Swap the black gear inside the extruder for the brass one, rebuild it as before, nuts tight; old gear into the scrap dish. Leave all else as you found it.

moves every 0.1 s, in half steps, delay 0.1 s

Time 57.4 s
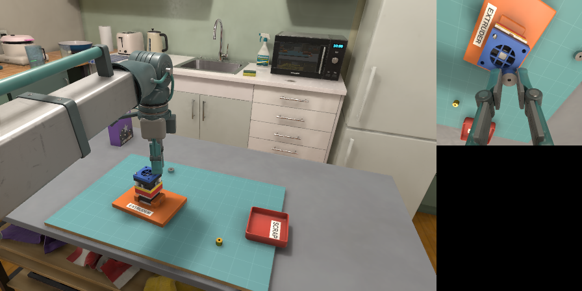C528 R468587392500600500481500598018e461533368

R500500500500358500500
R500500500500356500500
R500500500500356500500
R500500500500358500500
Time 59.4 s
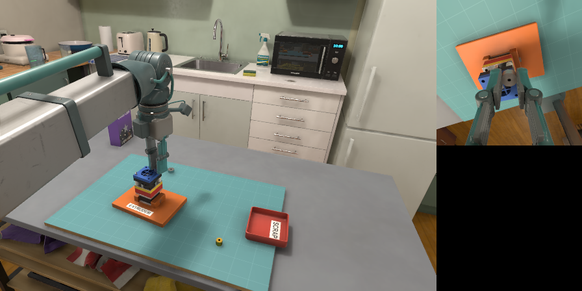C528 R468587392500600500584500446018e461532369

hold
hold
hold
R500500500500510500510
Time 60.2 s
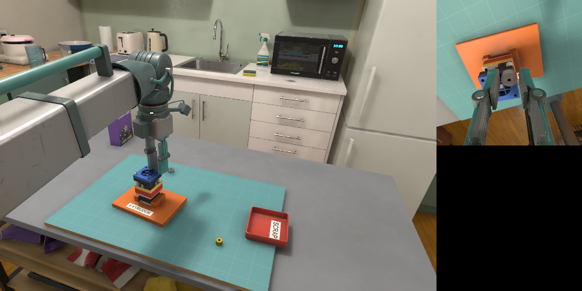C528 R468587392500600500570500428028e461532369

R500500500500642500500
R500500500500646500500
R500500500500648500500
R500500500500648500500
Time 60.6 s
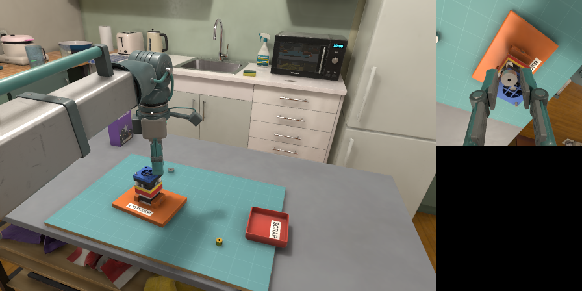C528 R468587392500600500498500400028e461532369

R500500500500648500500
R500500500500648500500
R500500500500648500500
R500500500500648500500
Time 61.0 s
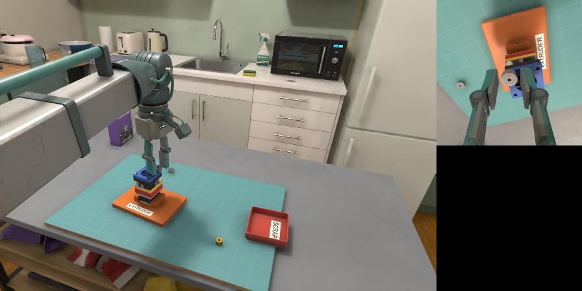C528 R468587392500600500432500426028e461532369

R500500500500648500500
R500500500500648500500
R500500500500648500500
R500500500500648500500
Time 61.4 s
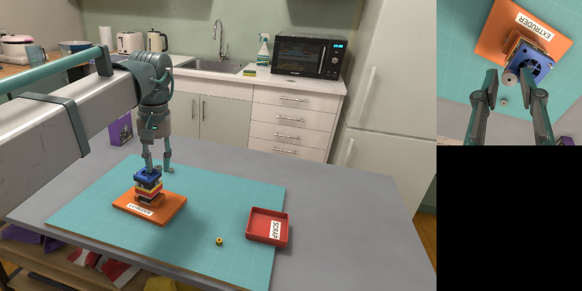C528 R468587392500600500400500500028e461532369

R500500500500648500500
R500500500500650500500
R500500500500650500500
R500500500500648500500
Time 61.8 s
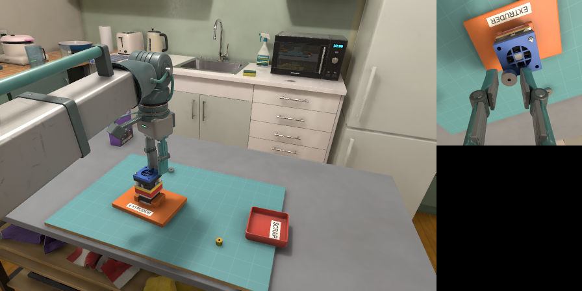C528 R468587392500600500440500580028e461532369

R500500500500648500500
R500500500500648500500
R500500500500648500500
R500500500500648500500
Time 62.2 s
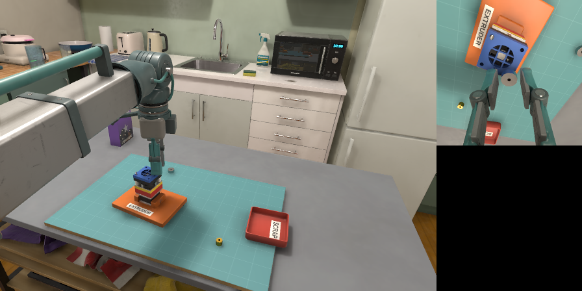C528 R468587392500600500518500598028e461532369

R500500500500648500500
R500500500500648500500
R500500500500648500500
R500500500500648500500
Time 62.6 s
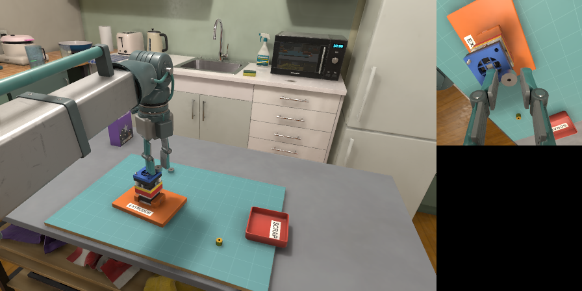C528 R468587392500600500584500554028e461532369

R500500500500642500500
R500500500500604500500
hold
hold
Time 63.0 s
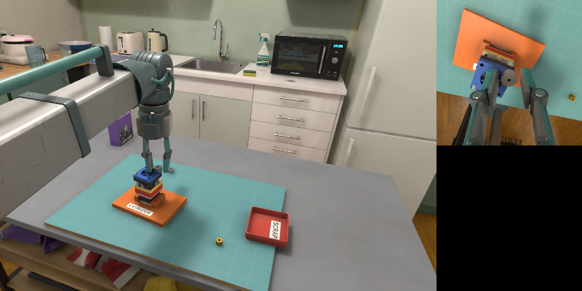C528 R468587392500600500600500494028e461532369

hold
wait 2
R500500500500500500486
hold
hold
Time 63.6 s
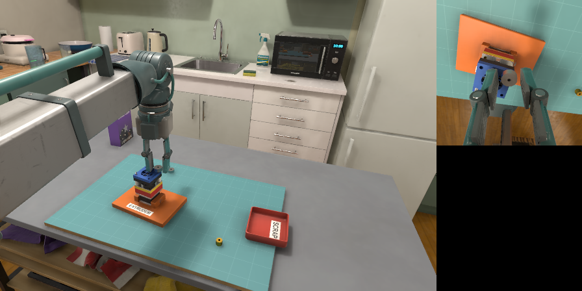C528 R468587392500600500600500490028e461533369

hold
hold
hold
hold
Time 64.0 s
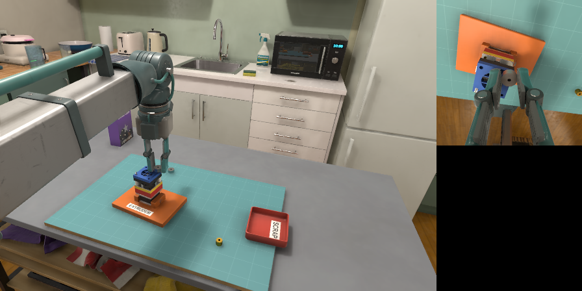C528 R468587392500600500600500490019e461533369

R500500500500500500493
R500500500500476500504
R500500500500430500500
R500500500500390500500
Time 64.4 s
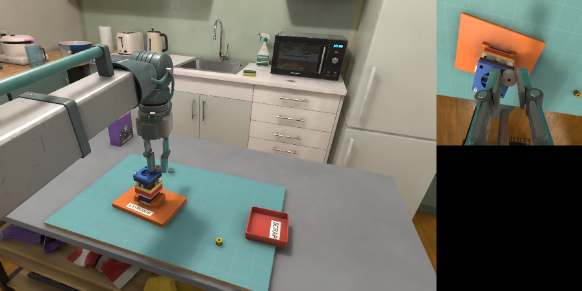C528 R468587392500600500600500497019e461533369

R500500500500364500500
R500500500500356500500
R500500500500352500500
R500500500500350500500
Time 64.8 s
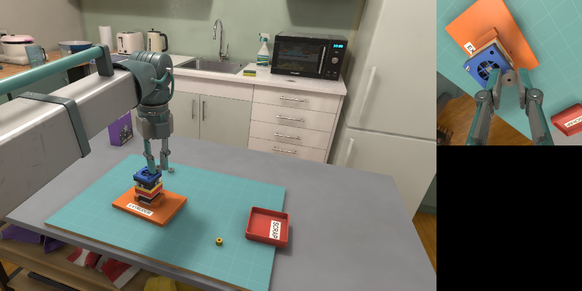C528 R468587392500600500577500564019e461532369

R500500500500350500500
R500500500500348500500
R500500500500348500500
R500500500500350500500
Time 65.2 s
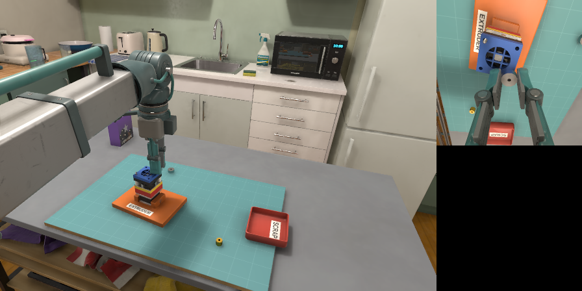C528 R468587392500600500493500600019e461532369

R500500500500350500500
R500500500500350500500
R500500500500350500500
R500500500500350500500
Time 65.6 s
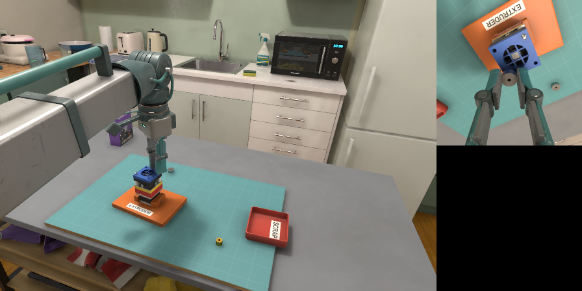C528 R468587392500600500421500562019e461532369

R500500500500348500500
R500500500500348500500
R500500500500350500500
R500500500500350500500
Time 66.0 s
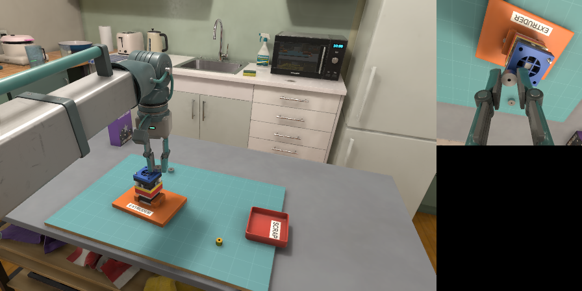C528 R468587392500600500400500493019e461532368

R500500500500350500500
R500500500500350500500
R500500500500350500500
R500500500500348500500
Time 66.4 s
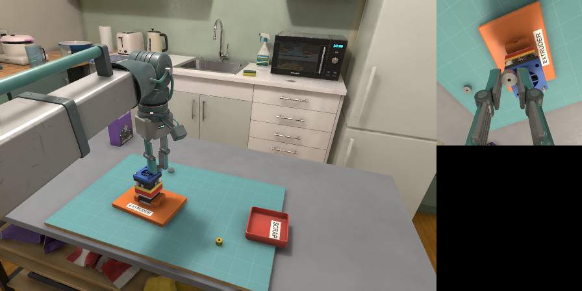C528 R468587392500600500447500415019e461532368

R500500500500348500500
R500500500500348500500
R500500500500350500500
R500500500500350500500
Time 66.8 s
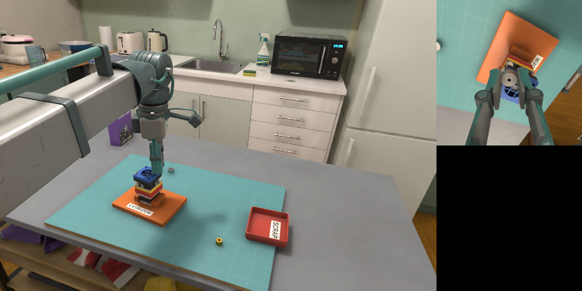C528 R468587392500600500518500402019e461532368

R500500500500350500500
R500500500500374500500
R500500500500418500500
hold
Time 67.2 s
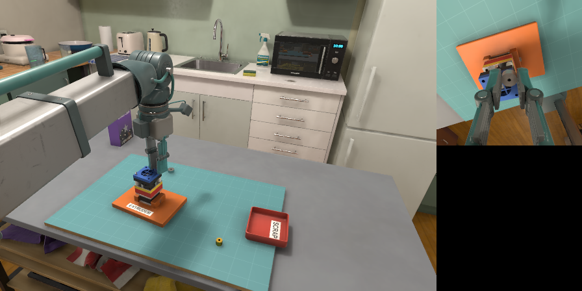C528 R468587392500600500581500441019e461532368

hold
hold
hold
hold
R500500500500510500510
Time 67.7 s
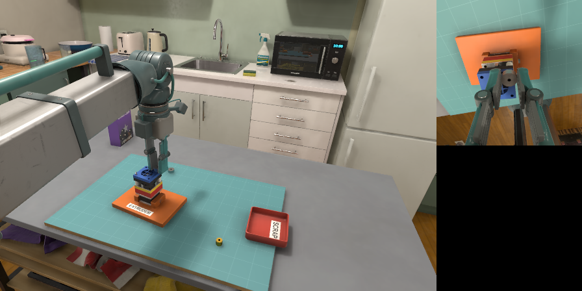C528 R468587392500600500587500451019e461532368

R500500500500526500508
R500500500500564500500
R500500500500600500500
R500500500500628500500
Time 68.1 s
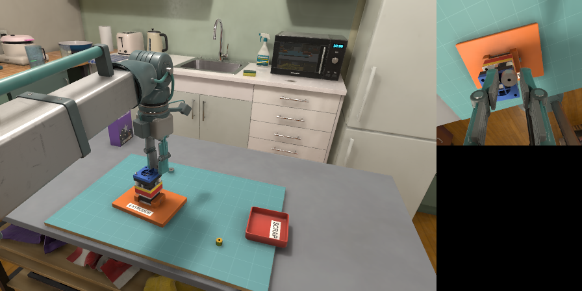C528 R468587392500600500570500428027e461532368

R500500500500640500500
R500500500500646500500
R500500500500648500500
R500500500500648500500
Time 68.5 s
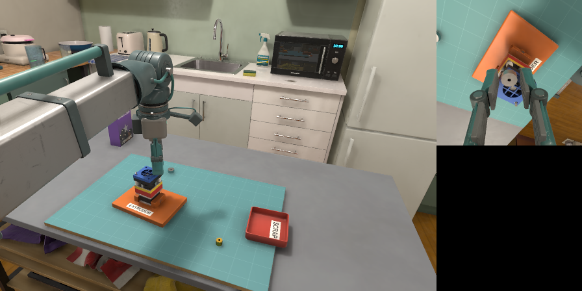C528 R468587392500600500498500400027e461532368

R500500500500648500500
R500500500500648500500
R500500500499648501500
R500500500499648501500
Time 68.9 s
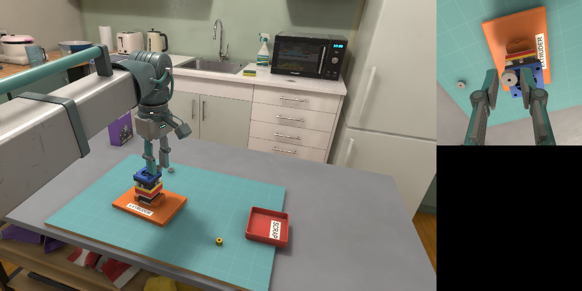C528 R468587392500600500432500426027e461532368

R500500500500648500500
R500500500500648500500
R500500500500648500500
R500500500500650500500
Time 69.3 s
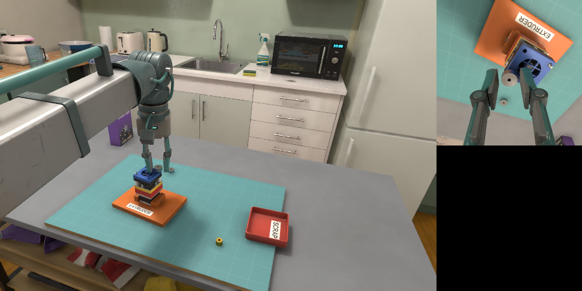C528 R468587392500600500400500510027e461532368

R500500500500650500500
R500500500500648500500
R500500500500648500500
R500500500500648500500
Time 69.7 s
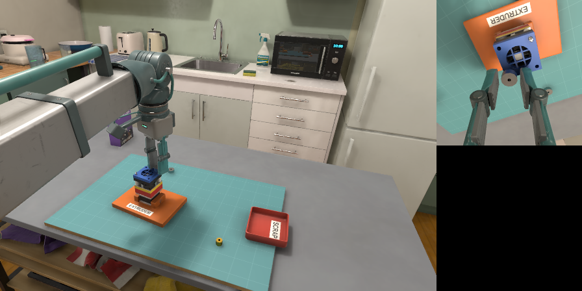C528 R468587392500600500440500580027e461532369

R500500500500648500500
R500500500500648500500
R500500500500648500500
R500500500500648500500
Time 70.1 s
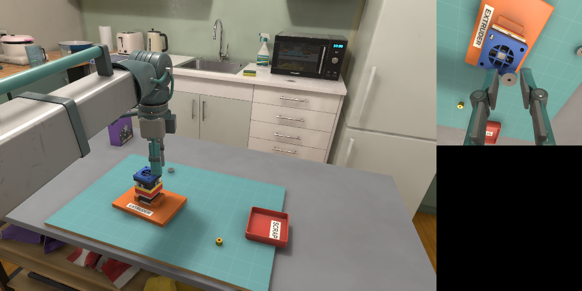C528 R468587392500600500518500598027e461532369

R500500500500648500500
R500500500500648500500
R500500500500648500500
R500500500500648500500
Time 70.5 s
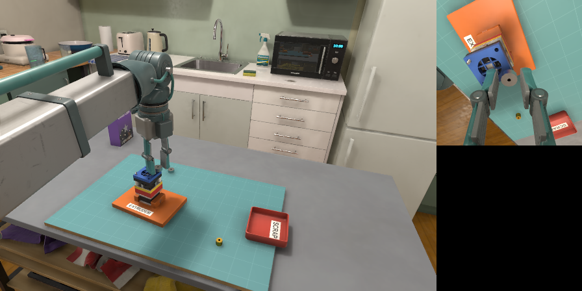C528 R468587392500600500578500562027e461532369

R500500500500642500500
R500500500500604500500
hold
hold
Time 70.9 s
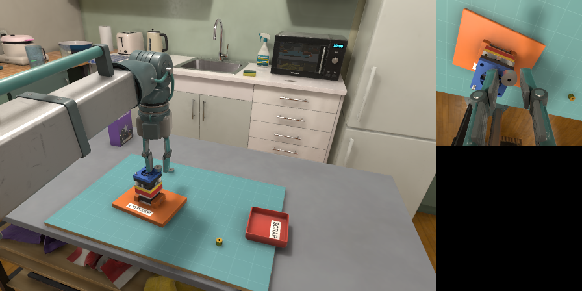C528 R468587392500600500600500496027e461532369

hold
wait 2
R500500500500500500487
hold
hold
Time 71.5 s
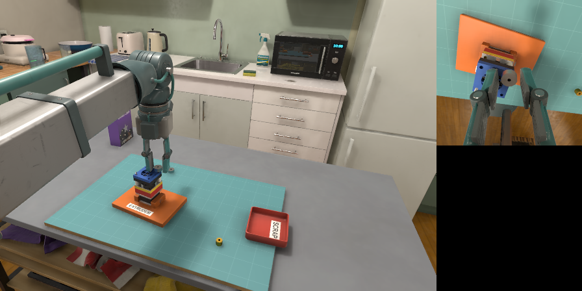C528 R468587392500600500600500490027e461532369

hold
hold
hold
R500500500500476500494
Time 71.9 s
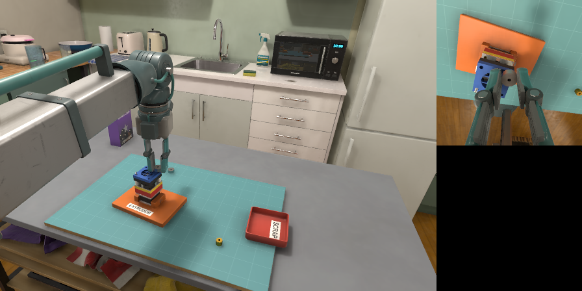C528 R468587392500600500600500490018e461532369

R500500500500430500500
R500500500500390500500
R500500500500364500500
R500500500500356500500
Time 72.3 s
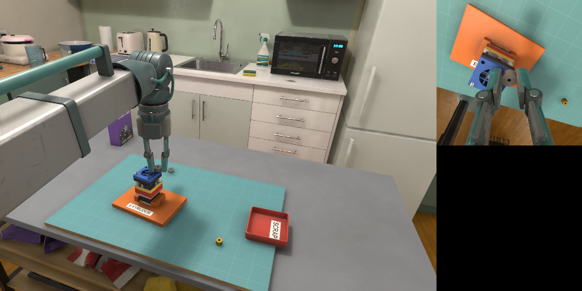C528 R468587392500600500596500529018e461532369

R500500500500352500500
R500500500500350500500
R500500500500350500500
R500500500500350500500
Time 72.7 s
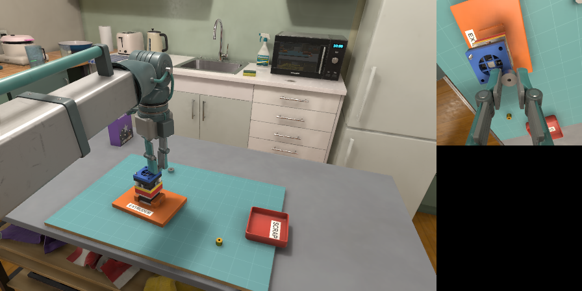C528 R468587392500600500553500585018e461532369

R500500500500350500500
R500500500500348500500
R500500500500348500500
R500500500500348500500
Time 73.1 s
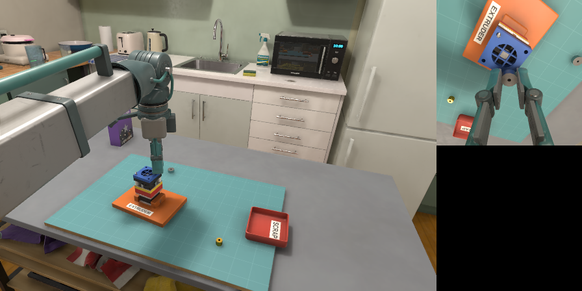C528 R468587392500600500473500596018e461532369

R500500500500350500500
R500500500500350500500
R500500500500350500500
R500500500500350500500
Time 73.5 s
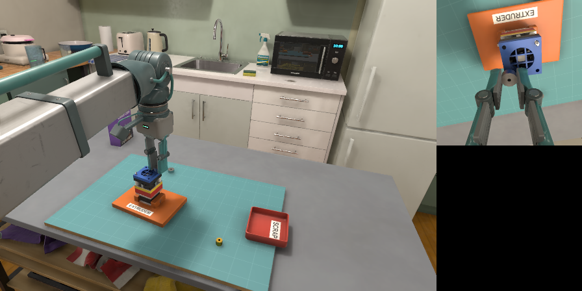C528 R468587392500600500406500534018e461532368

R500500500500350500500
R500500500500350500500
R500500500500348500500
R500500500500348500500
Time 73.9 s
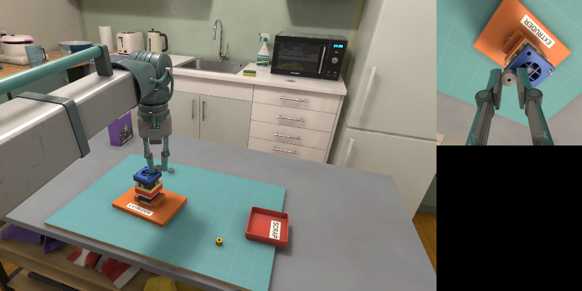C528 R468587392500600500412500453018e461532368

R500500500500350500500
R500500500500350500500
R500498500500350500500
R500498500500348500500
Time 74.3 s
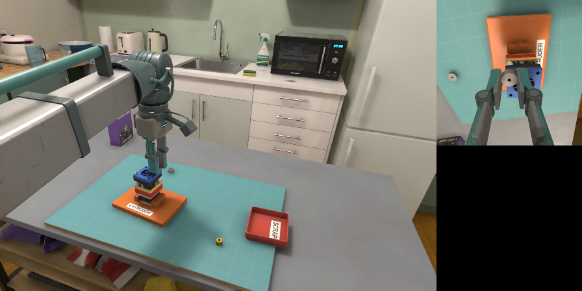C528 R468587392500600500466500406018e461532368

R500500500500348500500
R500500500500350500500
R500498500500350500500
R500498500500374500500
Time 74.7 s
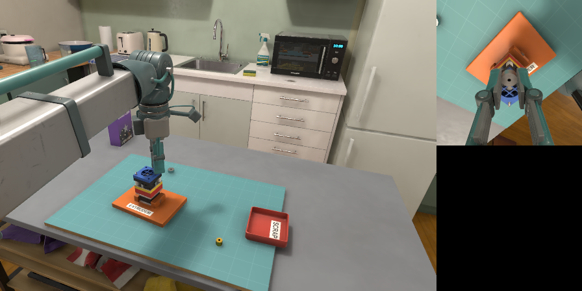C528 R468586392500600500556500417018e461532369

R500498500500418500500
hold
hold
hold
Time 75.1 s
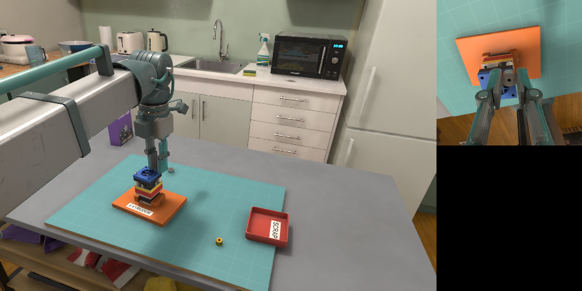C528 R468586392500600500587500450018e461532369

hold
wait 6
R500498500500510500510
R500498500500526500500
R500498500500564500500
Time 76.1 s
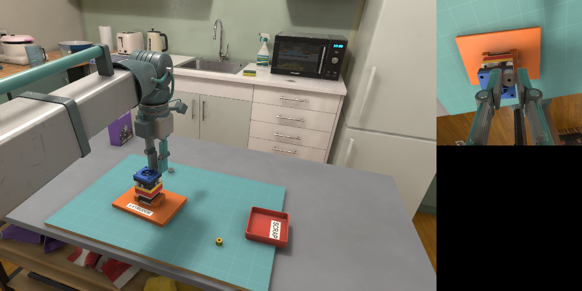C528 R468586392500600500586500448019e461532369

R500498500500600500500
R500500500500628500500
R500500500500640500500
R500500500500646500500
